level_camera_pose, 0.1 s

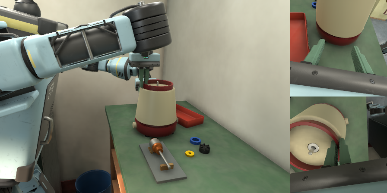R 0 198 790, -1 100 0, -97 -1 -26, 6. L 29 306 954, 16 47 -87, -98 1 -18, 60. Base. Camera 399, 1 30 95, 100 -3 0
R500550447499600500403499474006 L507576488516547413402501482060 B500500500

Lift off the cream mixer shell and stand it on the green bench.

R500541448500600500404500474000 L507576489
